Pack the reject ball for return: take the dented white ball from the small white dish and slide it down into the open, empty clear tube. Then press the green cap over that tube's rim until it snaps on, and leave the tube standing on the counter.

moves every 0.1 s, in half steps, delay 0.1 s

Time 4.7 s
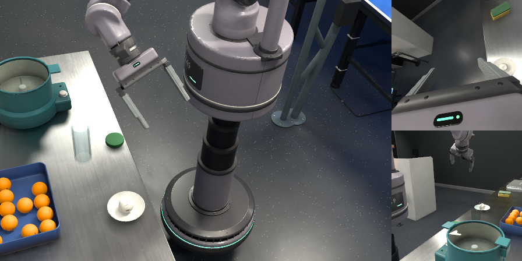C544 R501698469560568458423536448110e506603542

hold
R493510495501502502500
R483526485504504505484
R469548474506510511500
R458568464508516516485
R456578461511522522500
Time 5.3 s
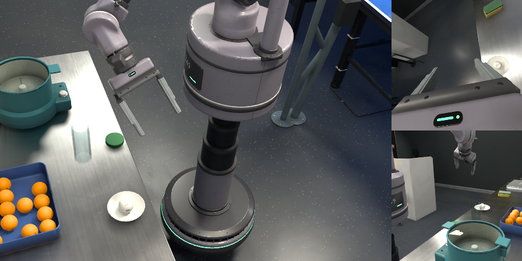C544 R496706465554573458418534453084e504607539

R457578463510526525486
R459576466509526526500
R461574468510526528489
R461576468510528528500
R463578468509528526500
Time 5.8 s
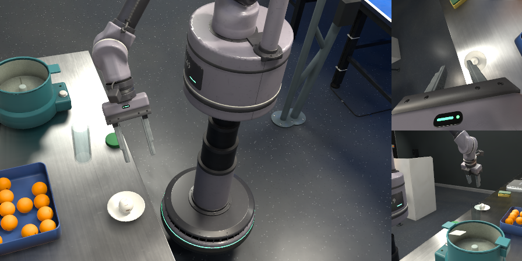C544 R484730455525587457404516478054e504616529

R468582470506526526500
R472586472505524525500
R480574475502518519500
R489554483502510512500
R496532493
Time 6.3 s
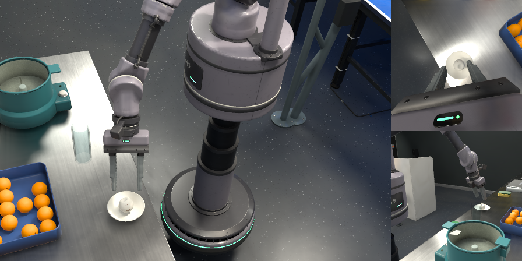C544 R479749448504591459400502494054e505626521

hold
hold
R499502498
R499516496
R499532493
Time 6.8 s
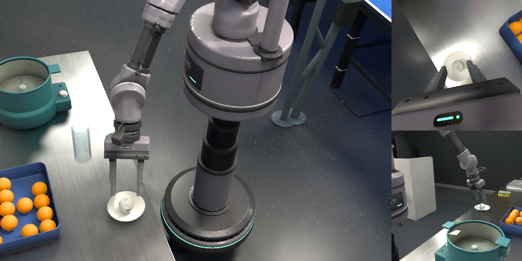C544 R478752448502591459400500495054e506629519

R500542490
R500542490498500501500
R499536493
R499526496
R500512497
